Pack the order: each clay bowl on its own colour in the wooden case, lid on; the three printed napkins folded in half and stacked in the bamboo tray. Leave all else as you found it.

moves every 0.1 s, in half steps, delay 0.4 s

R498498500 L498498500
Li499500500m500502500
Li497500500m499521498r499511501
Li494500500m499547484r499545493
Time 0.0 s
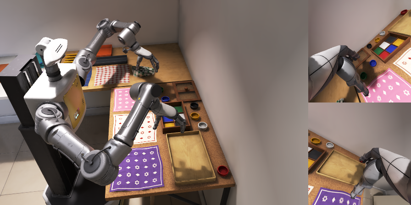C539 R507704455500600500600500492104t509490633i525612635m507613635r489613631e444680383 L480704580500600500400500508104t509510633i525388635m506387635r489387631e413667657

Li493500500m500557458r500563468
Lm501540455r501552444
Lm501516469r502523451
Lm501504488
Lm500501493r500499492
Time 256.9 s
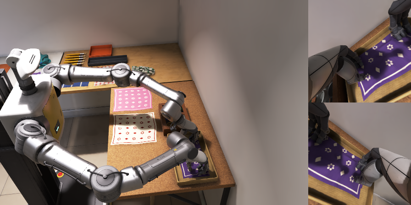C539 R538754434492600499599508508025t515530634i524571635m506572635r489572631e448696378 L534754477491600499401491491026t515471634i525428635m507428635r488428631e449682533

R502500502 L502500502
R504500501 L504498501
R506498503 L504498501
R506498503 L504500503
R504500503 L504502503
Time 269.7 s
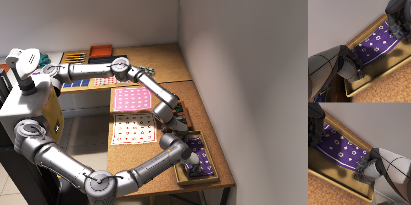C539 R529755433489599499599511508013t516536634i525565636m507565635r489566631e445695373 L522755476490599499401489492013t516464634i525435635m507435635r488434631e449678540

R502498502 L500498502
R500492502 L497492504
R500484502 L497484504
R498476502i500501500 L498478502i499500500
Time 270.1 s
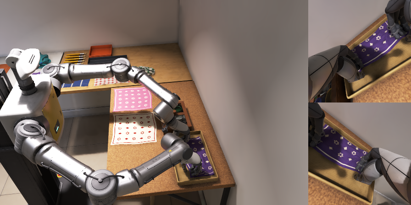C539 R531755433489599499599511508013t516536634i525565635m506565635r489566631e445695374 L523755476489599499401489492013t516464634i525435635m507435635r488434631e449678540

R496472501i499497499 L496474501i499502499
R496474501i499496499 L496474501i500503499
R498484502 L498484502
Li500501500
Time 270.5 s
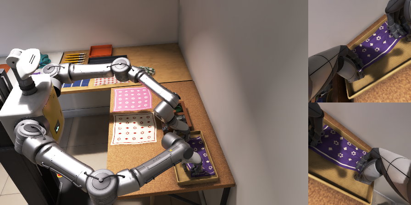C539 R531754433489599499599511508015t516536634i526569636m506565635r489566631e445695374 L524754477489599499401489492014t516464634i526432636m507435635r488434631e449677540

R500498502 L498498502
hold
hold
L498498502500500498500
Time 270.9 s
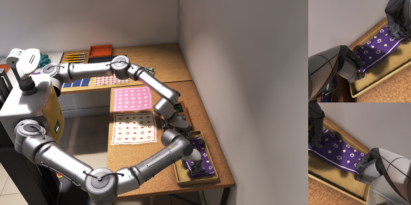C539 R531749433489599499599511508013t516536634i525566635m506565635r489566631e445693374 L524749476489599499401489492013t516464634i525435635m507435635r488434631e449675541

R500498500501500496500 L499500504501500496500
R502500498501500492500 L497500506501500494500
R504500499499500490500 L497500506499500490500
R504502499500500488500 L499502508500500488500
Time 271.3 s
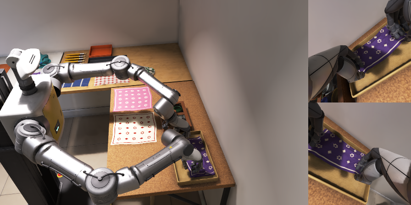C539 R531749433489599499599511508013t516536634i525565635m506565635r489566631e445693374 L524749476489599499401489492013t516464634i525435635m507435635r488434631e449675541

R507504497500500486500 L499502508502500486500
R507504495502500486500 L499502508502500486500
R507502495502500486500 L499502508500500486500
R507502497500500486500 L499504508500500486500
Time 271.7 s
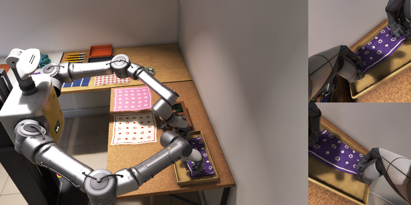C539 R533749432495600499600505508013t516536634i525565635m506565635r489566631e445693372 L524750477495600499400495492013t516464634i525435635m507435635r488434631e449673542

R506504499500500486500 L499504508500498486500
R504508499500500488500 L497508508502500488500
R504510499501500490500 L497510506501500492500
R502510500501500494500 L497510504501500496500
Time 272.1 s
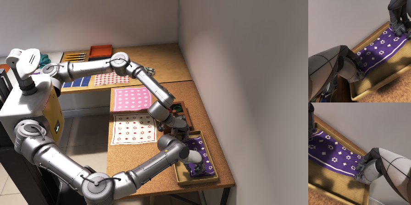C539 R535751431505600501600495508013t516536634i525565635m506565635r489566631e443694370 L525751479506600500400506492013t516464634i525435635m507435635r488434631e448671543

R498508502 L498508502
hold
hold
hold
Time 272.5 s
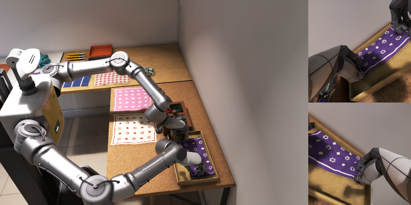C539 R537753431513599501599487508013t516536634i525565635m506565635r489566631e441696368 L525753480513599501401513492013t516464634i525435635m507435635r488434631e448670544

R498498500
L498500502
R498500502
hold
R498500502
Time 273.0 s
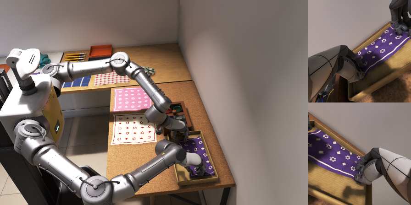C539 R537754431514599501599486508013t516536634i525565635m506565635r489566631e441696368 L525754480513599501401513492013t516464634i525435635m507435635r488434631e448671543

hold
R500500502 L498500502
hold
R498500502
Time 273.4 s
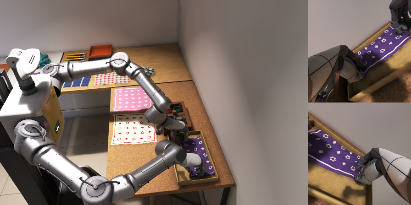C539 R537754431514599501599486508013t516536634i525565635m506565635r489566631e441697368 L525754480513599501401513492013t516464634i525435635m507435635r488434631e448671543

L500500502
hold
hold
hold
R498502502 Lt500500501
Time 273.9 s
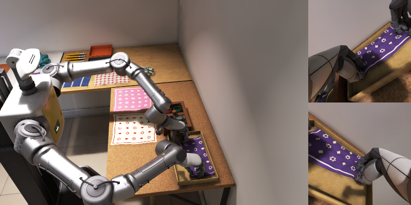C539 R537754431514599501599486508013t516536634i525565635m506565635r489566631e441697368 L525754480513599501401513492013t516464634i525435635m507435635r488434631e448671543

L498500502
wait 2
R500502502
Rt500498500 L500502502
R502502502 L504502503
R504502503t500498501 L506502503
R504502503t500499501 L506502503
R504502503 L506502503
R504504501 L508502503t500501499
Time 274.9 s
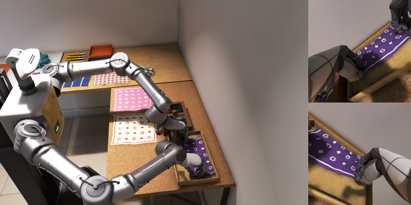C539 R537755431514599501599486508013t516536634i525565635m506565635r489566631e441697369 L526755480513599501401513492012t516464635i525435635m507435635r488434631e448671543

R504504501t500501500 L508502501
R504504501 L506500501
R504504501 L506500501
R504504501 L506500501t500498499i500502499r500503500
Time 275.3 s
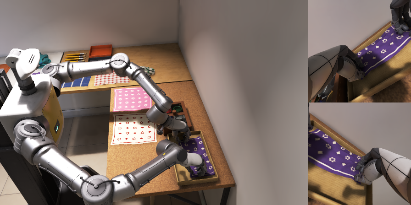C539 R538754431514599501599486508014t516535635i525565635m506565635r489566631e442697369 L527754480513599501401513492013t516464635i525435635m507435635r488434631e449672543

R504504501t500501500 L506500501t500493499i499504499m500501500r500506500
R504504501 L506500503t501491498i499505498m500502499
R504502501 L506498503t500493498
L504498503t500497499
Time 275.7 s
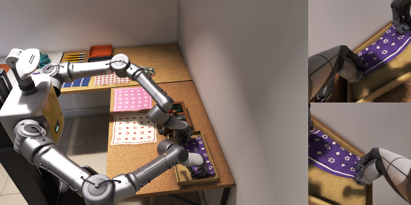C539 R539754431513599501599487508014t516535635i525565635m506565635r489566631e442697370 L529755480513599501401513492014t516465634i525435635m507435635r488434631e449673542

R502502502 L502498502t499507502i501495502m500498501r500494500
R500502502
hold
Lt499505501
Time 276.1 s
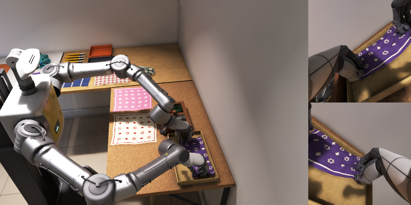C539 R540754431513599501599487508013t516536635i525565635m506565635r489566631e443697371 L531755480513599501401513492002t518457632i524440634m507437634r488440631e449674542

Rt500499499 Lt499504501
L498498502t499504502
R498494502 L498492502t499504502
R496484501t500499500 L496484501
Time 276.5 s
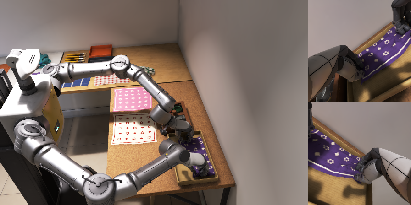C539 R541754431514599501599486508012t516537635i525565635m506565635r489566631e443697371 L531755480513599501401513492010t517462633i525435635m507435635r488434631e449674542

R496466501t500501500i500499500m500499500r500497500 L494468501
R492448501t500506499i499496499m500498499r500494500 L492454501t500499499
R479440503t500499501i500499500m501500500r500501500 L482444501t500498499
R465444505500500502500t499496501i500501500r500503500 L471444504t500499499i500499500m500499500r500499500
R448458509499500504500t499493501i501505501m500504501r500506500 L455456505500500502500t499503500i500496500m500496500r500496500
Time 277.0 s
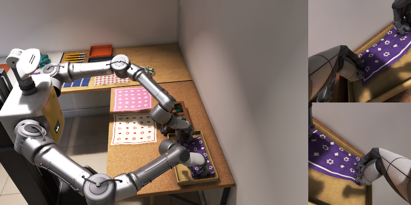C539 R540754431513599501599487508013t516536634i525565635m506565635r489566631e443697371 L531754480513599501401513492015t516466635i525435635m507435635r488434631e449673542

R438474511t499492500i500508500m500508500r500508500 L442472508499500504500t499507500i500492500m500493500r500492500
R432484510499498504500t499492500i500510500m500510500r500510500 L436484507499498506500t499509500i500491500m500491500r500491500
R430488510499498506500t499494500 L434486507499498506500
R430488510499500506500 L434488507499500506500
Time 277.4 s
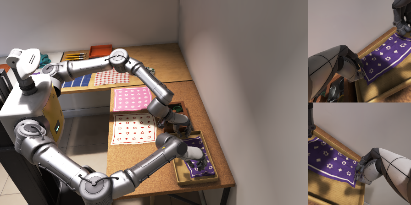C539 R537743431513599501599486508012t516536634i525564635m507564635r489565631e441691368 L528743480514599501401514492014t516464634i525435635m507434635r488434631e447665545

R432488512499500506500 L434488508501500506500
R431488514499500506500 L434488508501500506500
R431490516499500506500 L434490510
R434492523499500506500 L437492519499498506500
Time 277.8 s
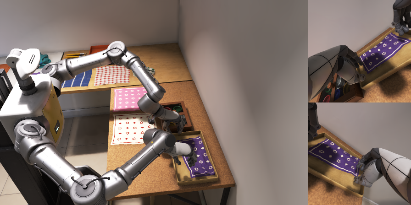C539 R522739433511599501599489509031t515527634i525574635m507574635r489575631e437687362 L515738481511599500401511491031t515473634i525425635m507425635r488425631e445658551

R438496533501500506500 L441496528
R445500546501500506500 L448502541501500506500
R451504556 L454506550
R457508558499498504500 L460508555499500504500
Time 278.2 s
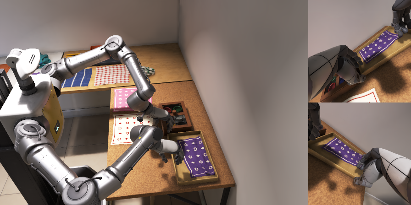C539 R508736435508600500599492509033t515526634i525575635m507575635r489576631e433684358 L501736483508600500401508491033t515474634i525425635m507424635r488424631e443652555

R459508559 L464508555499500504500
R459508559499500504500 L464508555499500504500
R461508559 L464508555499500504500
R461508559497500504500 L463510557501500504500
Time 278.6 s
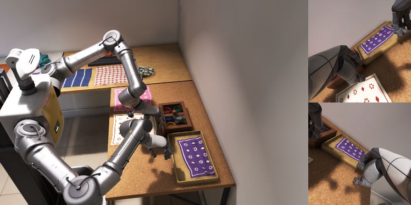C539 R496737444505600501600495509033t515526634i525575635m507575635r489576631e435684360 L489736490505600500401505491033t515474634i525425635m507424635r488424631e440648564

R459508559 L463510557501500504500
R459508561499500504500 L464508555e477496545
R461506559 L464508555499500504500e475496545
R459508557500500502500 L466508556
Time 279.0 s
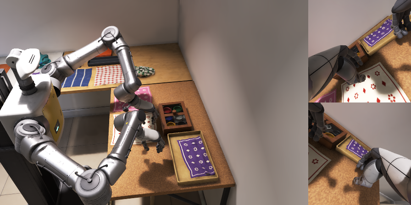C539 R487739456503600501600497509033t515526634i525575635m507575635r489576631e442686368 L482738502503600499400503491033t515474634i525425635m507424635r488424631e436647575

R459510559500500502500 L464510555501500504500
R459512557 L462514553
R460516555500500502500 L462518551
R458522552 L462522549
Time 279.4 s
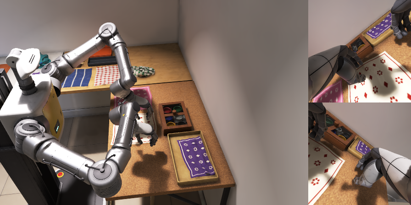C539 R479741469500600500600500509033t515526634i525575635m507575635r489576631e449688379 L474740514501600500400501491033t515474634i525425635m507424635r488424631e430646586

R459526548 L463526545
R466530539 L471530534
R476532527e505536533 L478532525
R486528512e502528514 L488526512
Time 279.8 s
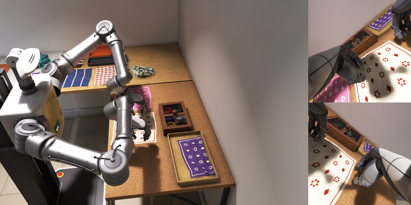C539 R470744481499600500600501509033t515526634i525575635m507575635r489576631e455691392 L466744526499600500400499491033t515474634i525425635m507424635r488424631e424647596

R493518503e500518502 L494518501
R498508500e498510500
Re498504498 L498500498500500500500
hold
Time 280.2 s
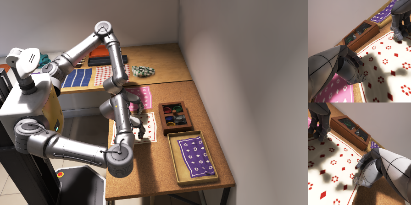C539 R463750490499600499600501509033t515526634i525575635m507575635r489576631e458697403 L460750534499600500400499491033t515474634i525425635m507424635r488424631e420651603

hold
hold
hold
R498498498 L500498498
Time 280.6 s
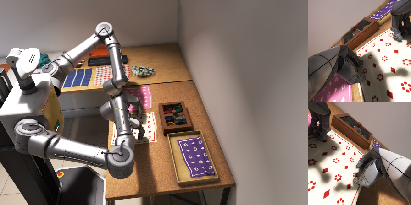C539 R462753490499600500600501509033t515526634i525575635m507575635r489576631e458699404 L459753534499600500400499491033t515474634i525425635m507424635r488424631e421653603

R499498496 L501498496
hold
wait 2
R498502500 L498502500
R498504498 L498504500
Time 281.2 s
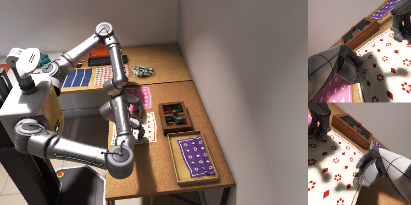C539 R462753490499600500600501509033t515526634i525575635m507575635r489576631e458699403 L460753534499600500400499491033t515474634i525425635m507424635r488424631e421653603

R498508498502498502500 L498510498
R498512500 L500514498500500502500
R498510500 L500512498
R498504500
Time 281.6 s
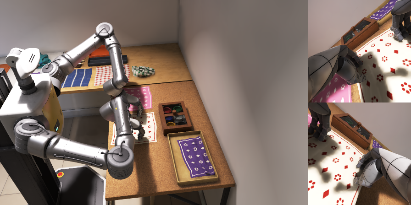C539 R462754490499600500600501509033t515526634i525575635m507575635r489576631e458699403 L460753534499600500400499491033t515474634i525425635m507424635r488424631e421653603

L498500500
R498500498
hold
hold
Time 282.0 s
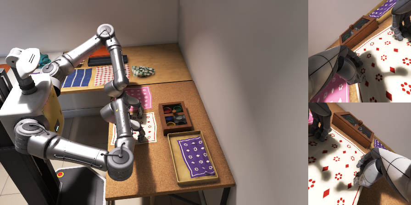C539 R462756490498600500600502510033t515526634i525575635m507575635r489576631e457701403 L460756534498600500400498491033t515474634i525425635m507424635r488424631e423655602

hold
R498500500 L498500498
hold
Ri500501500m499501500 L498500500
R498502500
L498500500
hold
Ri500501501 L498502498
hold
Rm501501501 L498502500i500499500
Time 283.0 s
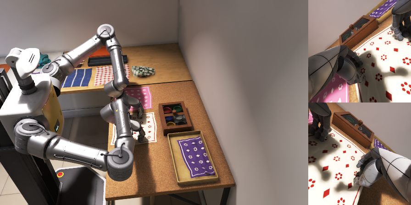C539 R462756490498600500600502510033t514526634i525575635m506576635r489576631e457701402 L460756534498600500400498491033t515474634i525425635m507424635r488424631e423656602

Rm501500500
hold
Ri501502500
Rt500502500i501498500m500498500r500498500 Lt500498500i500500501m500501500r500502500
R496502497t500503500i500498500m499500500r500495500 L496502499i500499500m500499500r500504500
R494502499t501507499i500496500m500499500r500494500 L494502499t501494499i500502500m500501500r500505500
R492502499t500502500i500497500m500498500r500498500 L492502499t500499500i500502500r500501500
R490502499t500503500i500498499m500495500r500498500 L490502499t501497500i500504500m500504500r500503500
R490504499i500498499 L490502499t500497500i500505500m500504500
R490504501t501504500m500495500r500496500 L488502498t501496500i500502499m500504500r500504500
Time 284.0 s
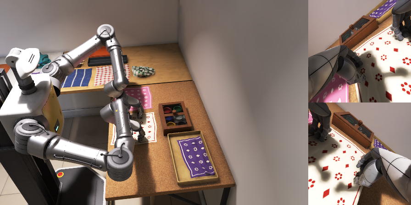C539 R462756490498600500600502510031t515527634i525575636m507575635r489574631e457701402 L460756534498600500400498491032t515473634i525425635m507425635r488426631e423656602

R490502501t500500499i499498500m500501500r500498500 L488502498t501497500i500502499m500504500r500503500
R490502499t500504499i499494499m500499500r500498500 L490502499m500504500
Rt500500501i500499499m500499500 Lt500498499i499505499m500499500
Rt499498500i500497499m500499500r500501500 Lt500501500i500502500m500501500
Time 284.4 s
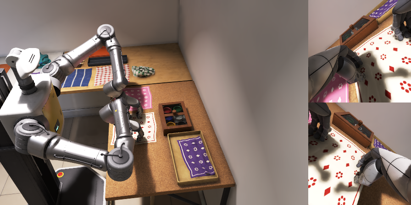C539 R461756490498600500600501509026t515531634i525577636m506571635r489570631e457701403 L459756534499600500400499491027t515469634i525423636m507428635r488430631e423656602

R496502499t500503499i500495499m500499499r499500500 Lt500500501i500505500m500502500
Rt501508497i499492499m500497499r500499500 Lt500500501i500507500
Rt500508498 Li500505500
Rt500505499 Lt500497499i499502499r500502500
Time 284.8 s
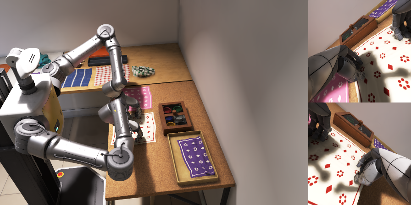C539 R460756490498600500600502510023t516534634i525578635m506569635r489568631e457701403 L458756534499600500400499491022t516466634i525423635m507432635r488433631e423656602

Rt499502500 Lt501493498i499505499m500502500r500503500
Rt499493503i500501501m500501501 Lt500496499m500501500
Rt499493502i500498501 Lt500494499i499507499
Ri500497501m500500501 Lt500494498i499507498m500501499
